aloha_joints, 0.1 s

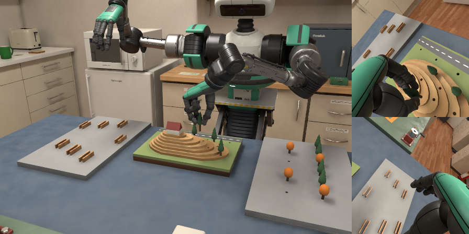R joints 119 86 -66 110 -89 97 -156, 431 -392 323, 0 -1 -100, 100 0 0, 96, tips 15 -12 123, 21 106 124, 4 106 125, -13 107 122, -28 104 102. L joints 87 9 -56 60 95 -93 -60, 551 -42 127, 0 0 -100, 32 95 0, 10, tips 15 -34 124, 23 -59 125, 6 -59 125, -10 -42 56, -22 -42 51. Torso joints 200. Base. Camera 1365 198 453, -87 -34 -35, -36 93 -2
[1.523, 0.156, -0.973, 1.050, 1.656, -1.621, -1.045, 0.10, 0.015, -0.034, 0.124, 0.023, -0.059, 0.125, 0.006, -0.059, 0.125, -0.010, -0.042, 0.056, -0.022, -0.042, 0.051, 2.084, 1.502, -1.144, 1.922, -1.556, 1.686, -2.730, 1.00, 0.015, -0.012, 0.123, 0.021, 0.106, 0.124, 0.004, 0.106, 0.125, -0.013, 0.107, 0.122, -0.028, 0.104, 0.102, 0.200, 0.000, 0.000, 0.000]

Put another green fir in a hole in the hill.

[1.527, 0.066, -0.980, 1.017, 1.658, -1.628, -1.070, 0.00, 0.015, -0.043, 0.121, 0.023, -0.053, 0.123, 0.006, -0.056, 0.123, -0.011, -0.043, 0.055, -0.022, -0.042, 0.051, 2.084, 1.501, -1.144, 1.922, -1.556, 1.686, -2.729, 1.00, 0.015, -0.012, 0.123, 0.021, 0.106, 0.124, 0.004, 0.106, 0.125, -0.013, 0.107, 0.122, -0.028, 0.104, 0.102, 0.200, 0.000, 0.000, 0.000]
